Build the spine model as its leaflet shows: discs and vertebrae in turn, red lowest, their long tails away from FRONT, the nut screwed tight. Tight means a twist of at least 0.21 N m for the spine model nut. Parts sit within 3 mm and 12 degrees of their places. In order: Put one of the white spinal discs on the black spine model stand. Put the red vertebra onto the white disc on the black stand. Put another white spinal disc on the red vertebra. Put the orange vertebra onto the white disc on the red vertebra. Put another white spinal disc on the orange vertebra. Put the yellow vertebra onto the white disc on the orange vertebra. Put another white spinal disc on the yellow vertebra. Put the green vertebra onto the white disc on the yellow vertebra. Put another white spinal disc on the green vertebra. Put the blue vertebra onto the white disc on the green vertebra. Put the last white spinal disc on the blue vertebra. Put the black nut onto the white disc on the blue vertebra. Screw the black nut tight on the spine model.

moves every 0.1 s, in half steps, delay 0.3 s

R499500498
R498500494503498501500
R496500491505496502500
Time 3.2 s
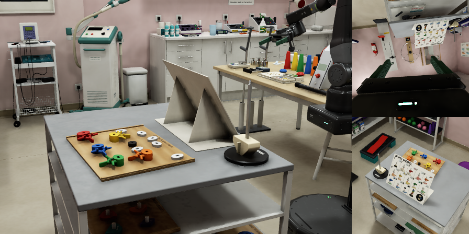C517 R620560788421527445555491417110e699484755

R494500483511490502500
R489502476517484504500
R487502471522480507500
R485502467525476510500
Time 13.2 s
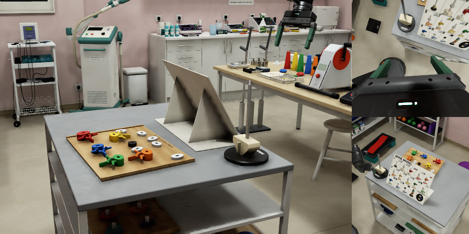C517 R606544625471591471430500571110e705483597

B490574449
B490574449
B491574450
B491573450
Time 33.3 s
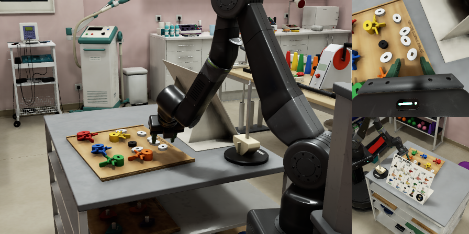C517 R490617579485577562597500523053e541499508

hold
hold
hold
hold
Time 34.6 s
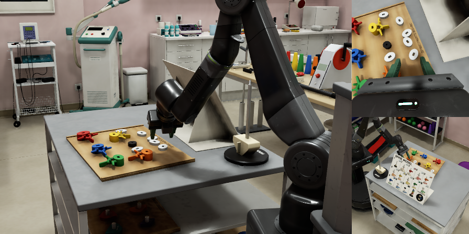C517 R488612576484577562597500525050e542496503

R505476547502492499500
R514506559502494499500
R518538549500498500500
R518558532
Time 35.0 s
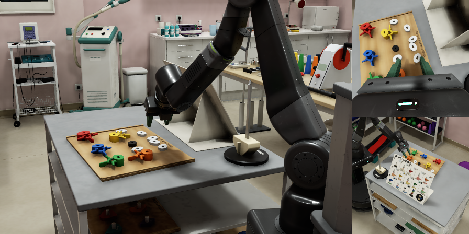C517 R486602579479576561595500532050e547494500

R513554517498502501500
R508538505
R504520499
R504510499
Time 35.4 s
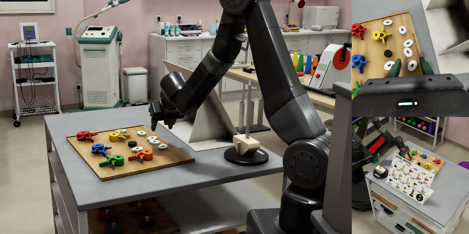C517 R489613588479577561595500533050e544499511

hold
R501500497
R501498497
hold
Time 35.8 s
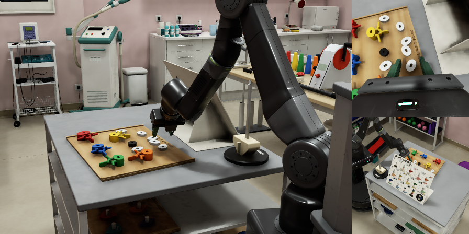C517 R490616588479577561595500533050e543500513

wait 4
R502510499500498500500
R502526499500496500500
R502540499500496500500
R502546499
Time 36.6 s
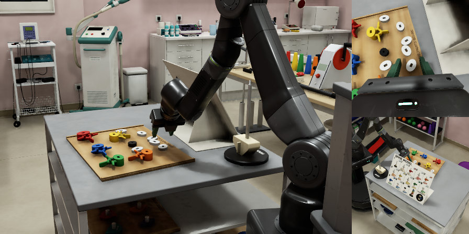C517 R490616588479577561594500533050e543501514

R501536497
R503522497
R504508499
hold
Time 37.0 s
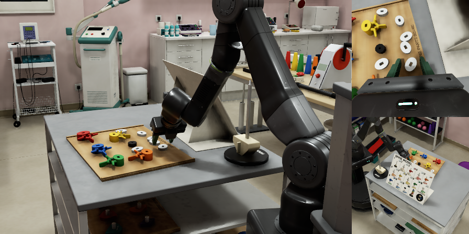C517 R489625588478577560594500535050e541505521

hold
R501498497500498500460
R501498497500498500460
R502498499500500500460
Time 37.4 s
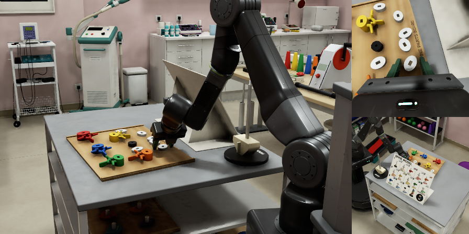C517 R490627588478577560594500535050e540506522

R502498499500502500460
R501498497500500500490
R501498497500500500490
R504498499500500500490
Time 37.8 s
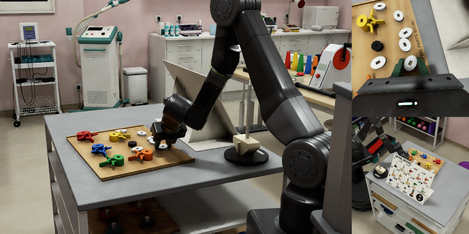C517 R490627588478577560594500535035e540506522

hold
hold
hold
hold
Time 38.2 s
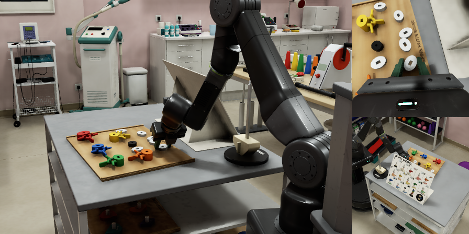C517 R490627588478577560594500535035e540506521

hold
R502486499
R504470499
R509444496503500501500
R516422496
R524408495503500501500
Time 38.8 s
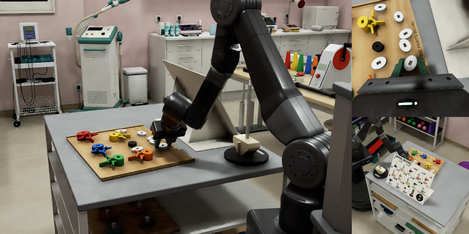C517 R490624588478577560594500535035e541504519

R528404494504498500500
R534406494504498500500
R536410493503498501500
R536416493503496501500
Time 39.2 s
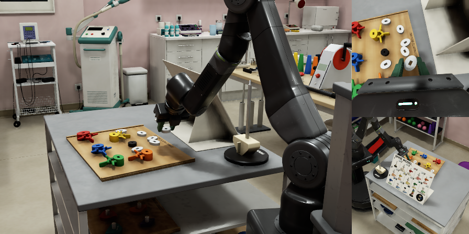C517 R494605587476575561593500536035e550494507

R536422493502496499500
R537426495501494497500
R536428493499492498500
R538430492499492498500
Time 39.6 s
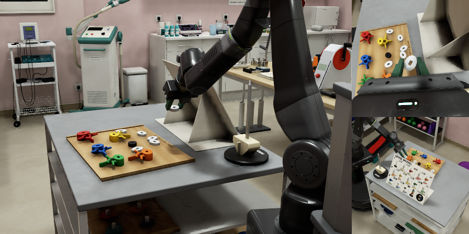C517 R502587585473574562592500539035e562487494

R540432492497490499500
R546434491497488499500
R552434489497486497500
R557436487496482495500
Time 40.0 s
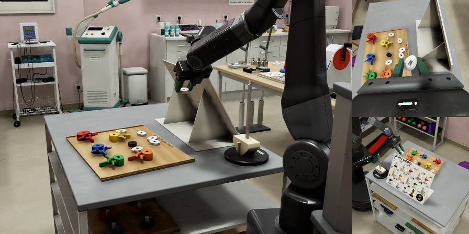C517 R510571584470575559589500545035e574484483

R563438487494480496500
R572442488495480498500
R581448487497478497500
R588458484499476496500
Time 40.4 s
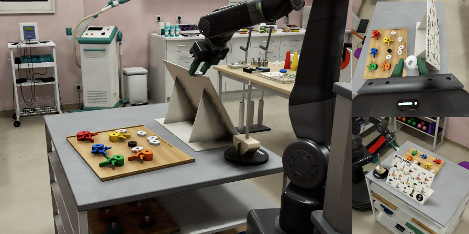C517 R522557581464577552582500557035e584483473

R591470481499476496500
R592488478499476498500
R592508476500476500500
R579534477501478502500
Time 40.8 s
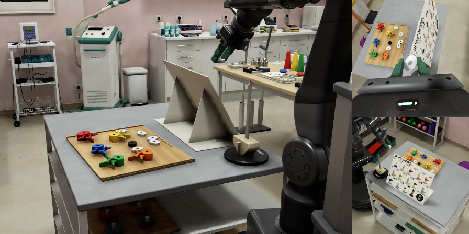C517 R541548577456578544571500571035e589483463

R563550479501482502500
R539550483500490500500
R518540491500496500500
R507528497
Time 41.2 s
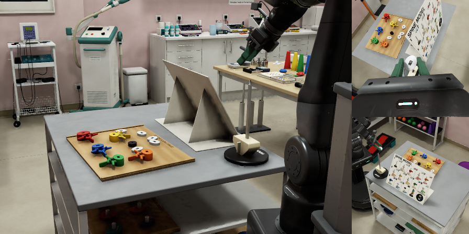C517 R558553572448577537558500582035e586483460

R502516499
hold
hold
R502500499
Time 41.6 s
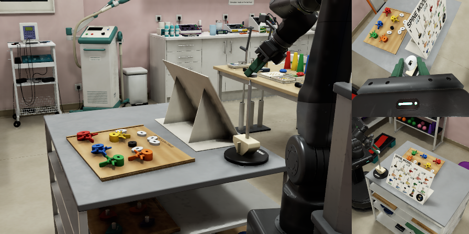C517 R560560571447577536556500583035e586483462

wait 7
R498500501
hold
hold
hold
R499500498
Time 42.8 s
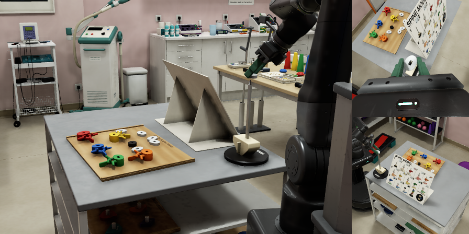C517 R560560571447577536556500583035e586483462

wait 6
R500502500
R498504501
R498506501
R500508500
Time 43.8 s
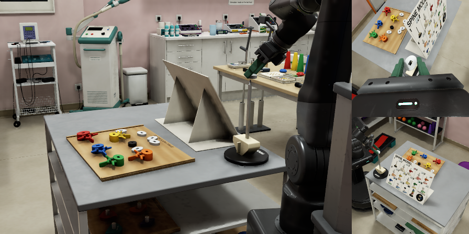C517 R560560571447577536556500583035e586483462

R500508500502500499500
R500510500
R499510498
R500508500
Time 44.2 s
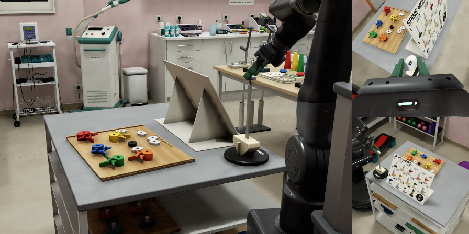C517 R560562571447577536556500583035e586483463

R500508500
R500508500
R500508500
R500510500
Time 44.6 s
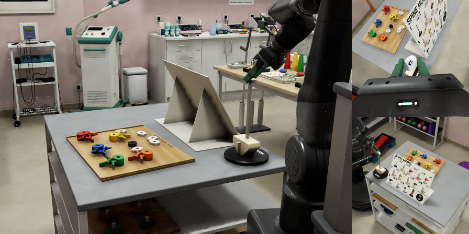C517 R560564571447577537556500583035e586483463

R499510498
R499510498
R500506500
hold
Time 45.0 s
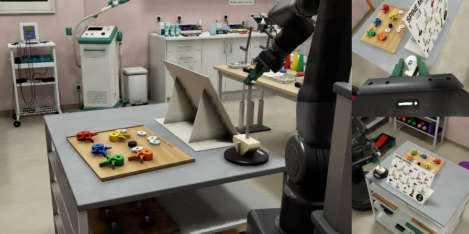C517 R560566571447577537556500583035e585483464

hold
R502510499
R502526499
R499548498
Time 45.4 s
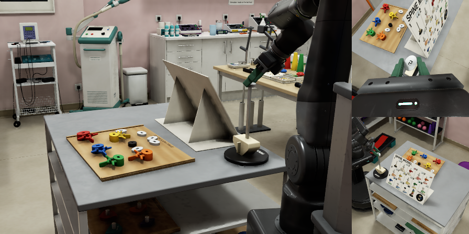C517 R560567571447577537556500583035e585483465

R499566498
R500576500
R500580500
R501582497
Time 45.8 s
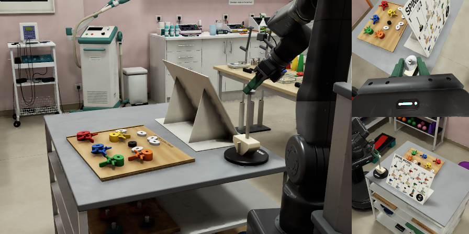C517 R560577571447577537556499583035e585483470

R501580497
R500580500
R500578500
R501564497
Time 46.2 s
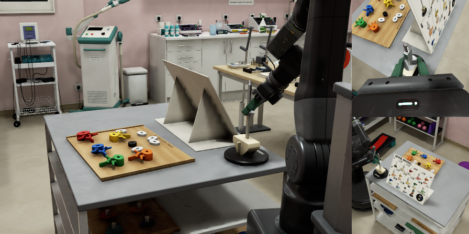C517 R560595571447576537556500583035e584483484

R501548497
R499530498
R499516498500500500514
R501506497500500500511
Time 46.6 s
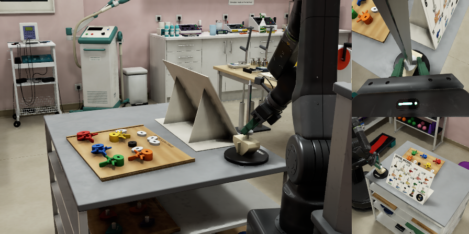C517 R560610571447576537556500583035e584486498

hold
hold
hold
hold
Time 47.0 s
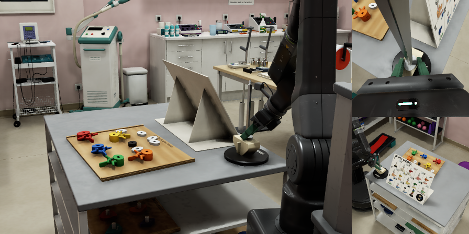C517 R560612571447576537557500582035e584487500

R500500500
hold
hold
hold
R501488497499500498520
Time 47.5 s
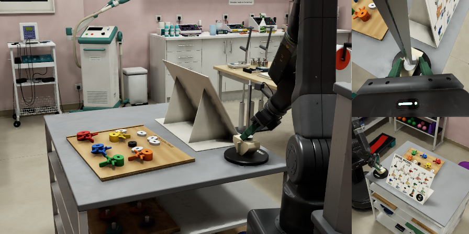C517 R560612571447576537557500582046e584487501

R504470494
R506444493
R506420493
R499404496
R488396502501500502500
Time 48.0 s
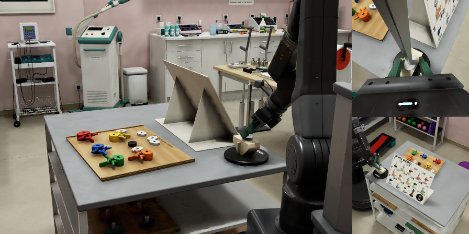C517 R560607571448577536557500582046e584485493

R476398511
R465402515500500500500
R450410521
R439418525
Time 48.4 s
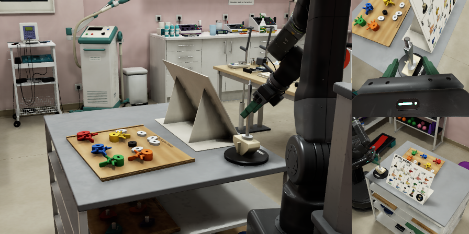C517 R559586571447577537557500582066e584483474

R426430530501502502500
R416444532
R408462533500502500500
R402476535
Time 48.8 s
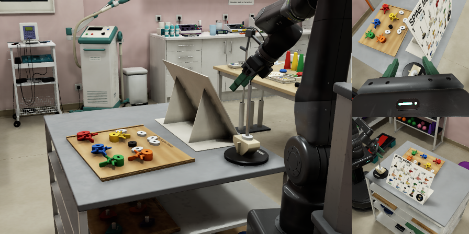C517 R547566575448577537557500582066e585483469

R399488533
R399496532501502502500
R399506532
R399512532
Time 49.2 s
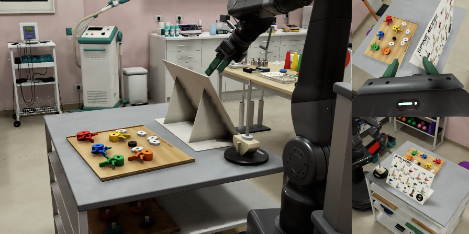C517 R526559583449577537558500581066e581483478

R400516529
R402520528501502502500
R402524528
R402528528
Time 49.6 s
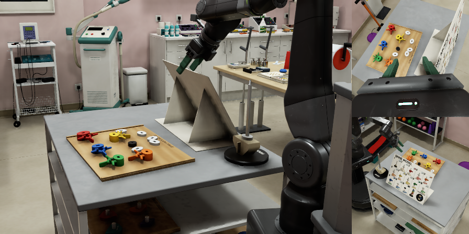C517 R503560590449577538559500581066e571485490

R404530528503500503500
R405534527
R407536526501500504500
R407538526501500504500
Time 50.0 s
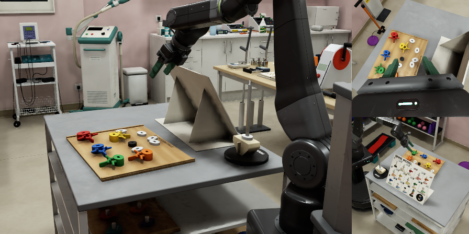C517 R481566596449577538560500580066e557491501

R408542524503500503500
R410544523503500503500
R412548522501500504500
R414550522503498503500
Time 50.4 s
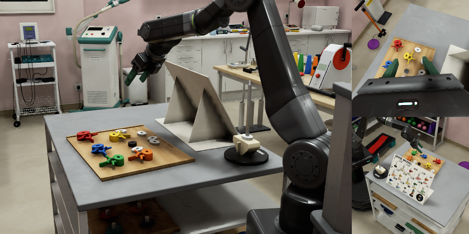C517 R459575602448576539560500580066e541500511

R415554519503498503500
R416558516
R420564515501500504500
R424568514
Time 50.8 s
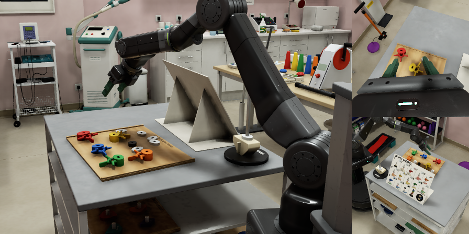C517 R439586607446574540559500580066e526513518

R434570512
R445570508
R465556504
R484540502501498502500
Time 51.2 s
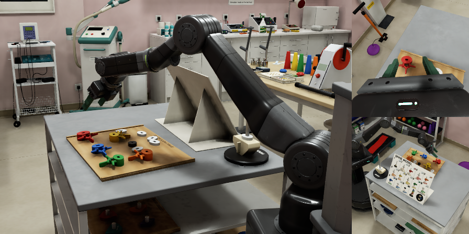C517 R420601611445573540559500580066e512530524

R496522500
R500512500
hold
hold
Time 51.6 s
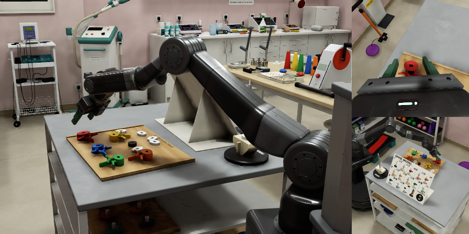C517 R413612612445573540559500581066e507538526

hold
hold
hold
R505496496
hold
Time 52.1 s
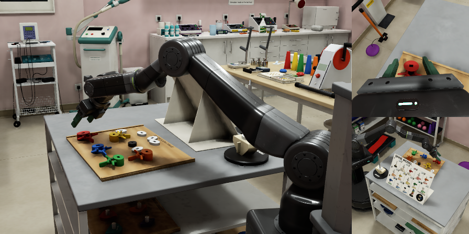C517 R413614612444573540559500581066e507539526

hold
hold
hold
hold
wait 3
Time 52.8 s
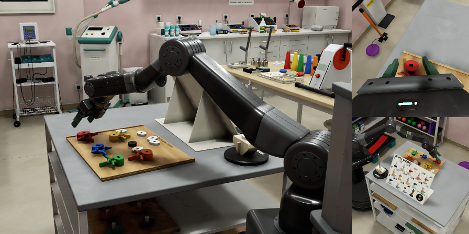C517 R413613611444573540559500581066e507538526

hold
R503508497
R503524497
R501538497
R502546499
R502536499502502499500
R504520499
R501504497500500500500
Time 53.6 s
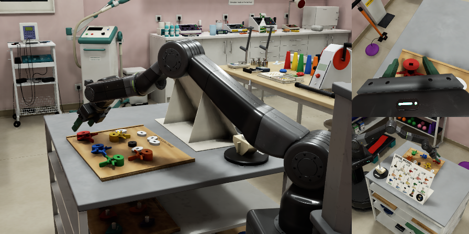C517 R413620611445573540559500581066e506542527

R501498497
hold
R502498499500500500460
R502496499500500500460
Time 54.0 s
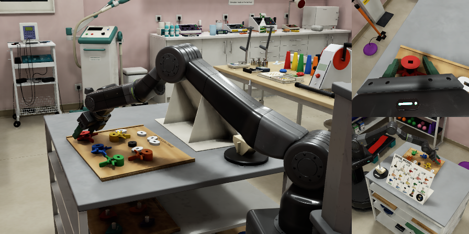C517 R413624611445573540559500581066e505543527

R504498499500500500460
hold
R501496497500500500460
R501496497500500500490
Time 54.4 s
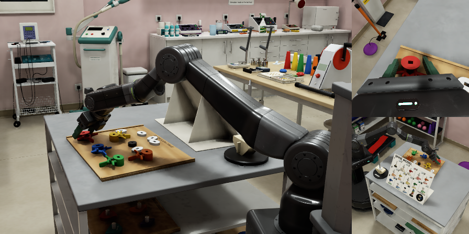C517 R413625611445573540559500581051e505543527

R502498499501500502490
R502498499501500502490
R504498499500500500500
hold
